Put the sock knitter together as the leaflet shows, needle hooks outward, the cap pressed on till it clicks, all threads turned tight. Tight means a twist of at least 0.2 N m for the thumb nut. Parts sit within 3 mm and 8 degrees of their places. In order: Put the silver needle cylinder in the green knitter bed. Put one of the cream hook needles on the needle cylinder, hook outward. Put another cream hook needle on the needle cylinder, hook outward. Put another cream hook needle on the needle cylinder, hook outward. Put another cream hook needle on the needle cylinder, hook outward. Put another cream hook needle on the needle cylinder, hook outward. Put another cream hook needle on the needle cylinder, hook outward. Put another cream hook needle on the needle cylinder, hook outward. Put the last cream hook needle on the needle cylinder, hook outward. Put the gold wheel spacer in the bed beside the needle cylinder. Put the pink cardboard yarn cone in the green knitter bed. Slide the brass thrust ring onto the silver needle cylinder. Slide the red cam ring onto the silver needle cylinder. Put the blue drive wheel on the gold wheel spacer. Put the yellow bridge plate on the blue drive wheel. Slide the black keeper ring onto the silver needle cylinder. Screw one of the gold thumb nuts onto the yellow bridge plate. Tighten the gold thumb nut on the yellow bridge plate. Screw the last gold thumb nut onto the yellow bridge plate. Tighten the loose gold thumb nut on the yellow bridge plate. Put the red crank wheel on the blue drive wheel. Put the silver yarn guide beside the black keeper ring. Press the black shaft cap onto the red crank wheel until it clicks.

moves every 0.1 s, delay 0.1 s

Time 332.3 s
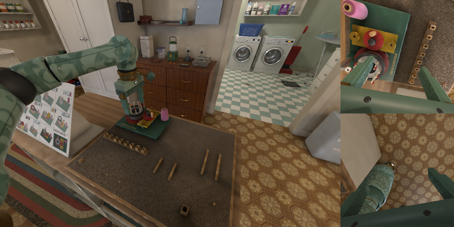C537 R610559258499600500591501459110e628524191 L460572360501600501459501409109e400529317

L492490486
hold
hold
hold
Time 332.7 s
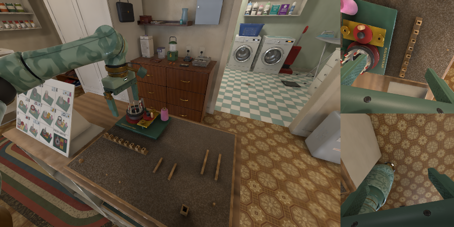C537 R610559258499600500591501459110e628524191 L457568356501600500459500409110e398528316

hold
hold
hold
hold
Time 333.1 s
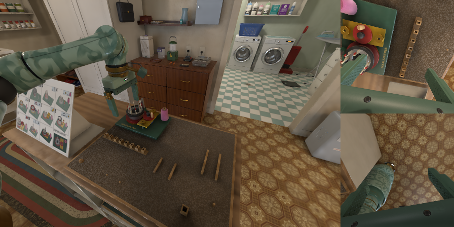C537 R610559258499600500591501459110e628524191 L457569356500600500459500409110e398528316

hold
hold
hold
hold
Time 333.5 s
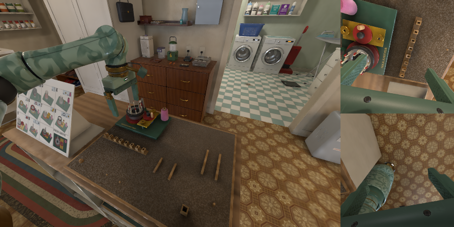C537 R610559258499600500591501459110e628524191 L457569356500600500459500409110e398528316

done
